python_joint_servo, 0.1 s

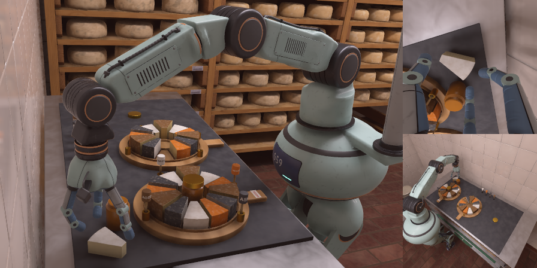R joints -17 63 46 -2 66 63, 639 204 874, -1 0 -100, 71 -71 0, 75, tips 0 -82 146, 23 14 147, -23 14 146. Torso joints 293. Base. Camera 698 886 1359, -34 -85 -39, -94 34 8
arm.servo_j([-0.301, 1.099, 0.796, -0.039, 1.147, 1.102])
arm.gripper.move(0.075)
arm.move_thumb(0.000, -0.082, 0.146)
arm.move_index(0.023, 0.014, 0.147)
arm.move_middle(-0.023, 0.014, 0.146)
torso.move(0.293)
base.move(0.000, 0.000, 0.000)

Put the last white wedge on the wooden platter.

arm.servo_j([-0.300, 1.100, 0.828, -0.035, 1.103, 1.100])
arm.move_middle(-0.023, 0.014, 0.147)
